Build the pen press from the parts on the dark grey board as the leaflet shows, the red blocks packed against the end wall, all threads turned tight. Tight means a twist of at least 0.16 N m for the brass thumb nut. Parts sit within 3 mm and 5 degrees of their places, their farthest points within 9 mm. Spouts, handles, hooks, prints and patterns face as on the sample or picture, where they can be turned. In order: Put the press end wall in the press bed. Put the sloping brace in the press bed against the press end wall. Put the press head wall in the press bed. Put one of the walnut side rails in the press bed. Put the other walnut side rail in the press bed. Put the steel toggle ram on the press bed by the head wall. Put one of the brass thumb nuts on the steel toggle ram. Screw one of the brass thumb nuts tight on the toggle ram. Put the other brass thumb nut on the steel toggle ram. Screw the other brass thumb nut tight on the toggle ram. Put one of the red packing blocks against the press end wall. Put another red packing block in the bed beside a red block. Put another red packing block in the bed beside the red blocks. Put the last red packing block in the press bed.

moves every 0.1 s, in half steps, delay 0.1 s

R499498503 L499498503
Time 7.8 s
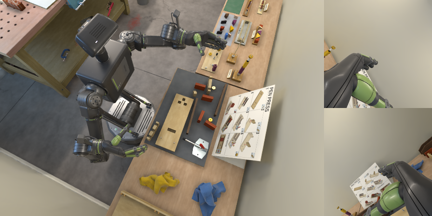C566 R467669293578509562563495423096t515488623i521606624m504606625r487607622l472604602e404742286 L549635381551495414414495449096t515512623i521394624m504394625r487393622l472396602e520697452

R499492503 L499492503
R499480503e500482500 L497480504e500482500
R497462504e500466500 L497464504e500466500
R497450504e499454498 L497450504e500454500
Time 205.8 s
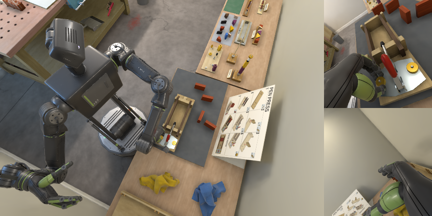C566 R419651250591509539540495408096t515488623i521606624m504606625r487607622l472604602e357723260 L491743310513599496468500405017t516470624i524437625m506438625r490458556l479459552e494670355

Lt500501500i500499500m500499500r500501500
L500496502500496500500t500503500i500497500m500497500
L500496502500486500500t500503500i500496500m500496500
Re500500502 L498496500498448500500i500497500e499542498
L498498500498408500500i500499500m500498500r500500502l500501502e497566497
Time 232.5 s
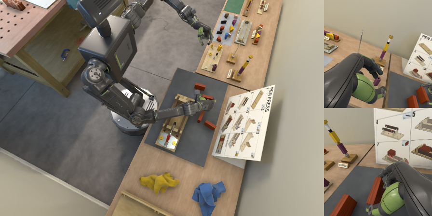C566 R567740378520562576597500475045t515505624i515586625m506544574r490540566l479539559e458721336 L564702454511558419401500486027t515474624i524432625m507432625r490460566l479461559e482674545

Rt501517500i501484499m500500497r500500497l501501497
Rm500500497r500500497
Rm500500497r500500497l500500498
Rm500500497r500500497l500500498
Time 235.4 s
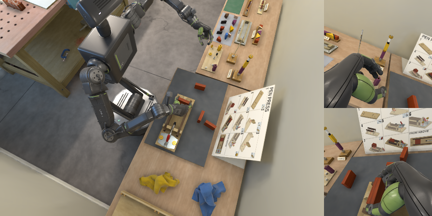C566 R527726362524561575592510462044t515505624i515585625m506545563r490542556l478542551e424723312 L564702454511558419401500486027t515474624i524432625m507432625r490460566l479461559e482673545

R504502495
R497504499495500489500e491514508
R490508503491500482500
R490510503493500485500
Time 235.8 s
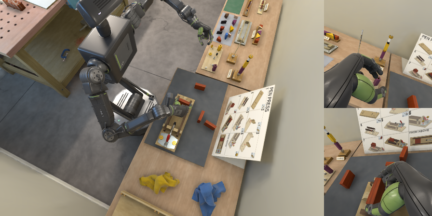C566 R527728362526562574592507461045t516505624i515584625m506545563r490542556l478542551e423724313 L563702454511558419401500486027t515474624i524432625m507432625r490460566l479461559e482674545

R493508500t499517499r500501500
R495506499
hold
hold
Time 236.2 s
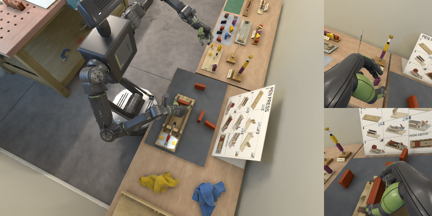C566 R526730362530562572592500461044t515505624i515584625m506545563r490543556l478542551e419726314 L564702454511558419401500486027t515474624i524432625m507432625r490460566l479461559e482674545

hold
R497508499501502502500
R497518499499502503500
R498520501499500503500
R498516501
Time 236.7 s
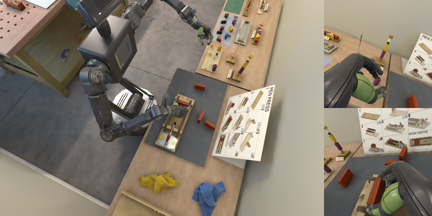C566 R526732362530562572592501460044t514505624i515584625m506545563r490543556l478542551e419727314 L564702454511558419401500486027t515474624i524432625m507432625r490460566l479461559e482674545

R499512503
R500506504
R501502506
R501500506t502517500
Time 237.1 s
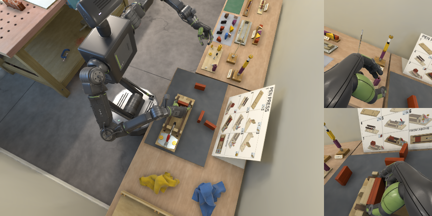C566 R527735363529563572592502461044t514505624i515584625m506545563r490543556l478542551e419728315 L564702454511558419401500486027t515474624i524432625m507432625r490460566l479461559e482674545

hold
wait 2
R498498501t501509500i500492500
R497498499t500500499i500500501
Rt500498500i500502500
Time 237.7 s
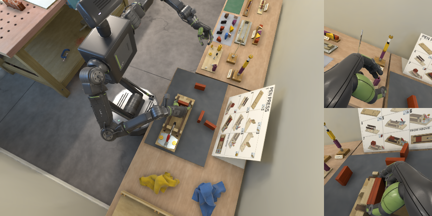C566 R527735364530563572592502461044t514505624i515584625m506545563r490543556l478542551e419728315 L563702453511558419401500486027t515474624i524432625m507432625r490460566l479461559e482674545

R497498499t500496500i500504500
Rt500490500i500512499m500499503r500499502l500499501
R497496499t501491500i500513499m500499506r500497503l501497503
R494492494t501496500i500508500m500500506r500498506l500499504
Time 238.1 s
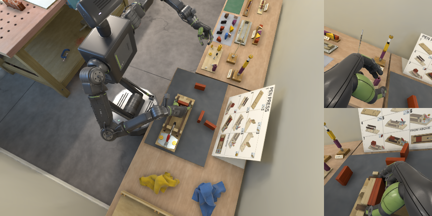C566 R527735364529563572592502461053t514499624i515591626m506544563r490543556l478542551e419728315 L564702454511558419401500486027t515474624i524432625m507432625r490460566l479461559e482674545

R493486488m500500506r500499504l500499503
R489474478i500499500m500500506l501499506
R484464470r500500502
R481454460r500500502
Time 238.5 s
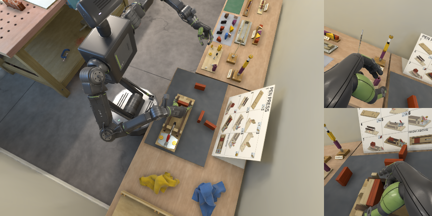C566 R526732362530563572592502461061t515495624i515599625m506544572r490540562l478539556e418726313 L564702454511558419401500486027t515474624i524432625m507432625r490460566l479461559e482674545

R484452463r500500502
R509462495r500500502
R539480533502498499500r500500502
R562496560501494497500
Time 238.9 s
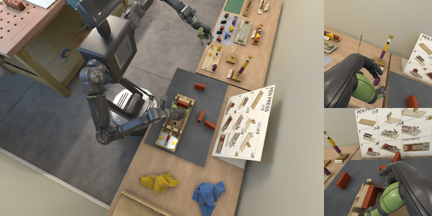C566 R523724355530563572592502461061t515495624i515598625m506544574r490540564l479539559e418721309 L563702453511558419401500486027t515474624i524432625m507432625r490460566l479461559e482674545

R571504571499494498500
R574510577499494498500
R573512575499494498500e580514559
R568516573501494497500
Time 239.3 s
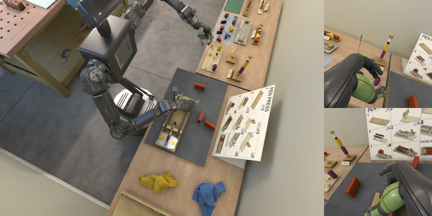C566 R539724371527562573594501465061t515495624i515598625m506544574r490540565l479539559e436724318 L564702454511558419401500486027t515474624i524432625m507432625r490460566l479461559e482674545

R559520570501496497500
R542522558499498498500
R527522544
R512514523
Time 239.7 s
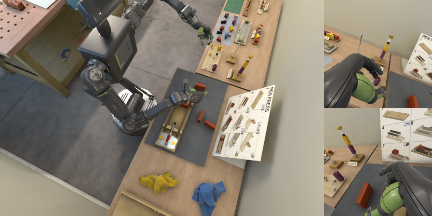C566 R552729386524562574595500469061t515495624i515598625m506544574r490540565l479539559e449726330 L564702454511558419401500486027t515474624i524432625m507432625r490460566l479461559e482674545

hold
hold
hold
hold
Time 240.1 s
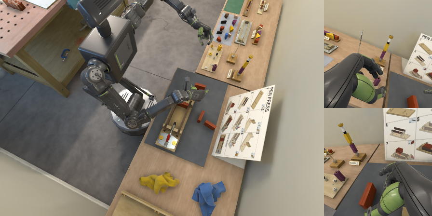C566 R554731389524562574595500469061t515495624i515598625m506544574r490540565l479539559e450726332 L564702454511558419401500486027t515474624i524432625m507432625r490460566l479461559e482674545

hold
R503510512t500503501i500496501
R508524528t500508501i500491501m500500499r500500499l500501499
R510530536502498499500t500503501i500497501m500500501r500500501l500501500
